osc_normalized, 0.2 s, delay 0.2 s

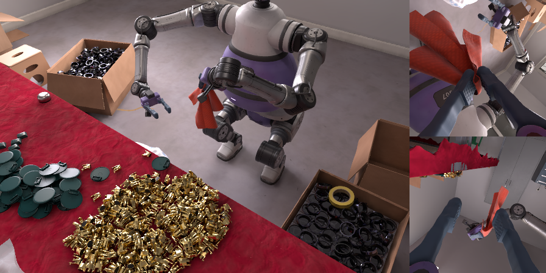R 531 -176 709, 31 95 0, -95 31 0, 48. L 523 56 936, -31 -67 -67, 49 -72 49, 2. Camera 1277 643 1590, -57 -45 -69, -60 80 -2

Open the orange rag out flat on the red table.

[-0.007, 0.144, -0.019, 0.092, -0.013, 0.139, 0.05, 0.000, 0.000, 0.000, 0.000, 0.000, 0.000, 1.00]
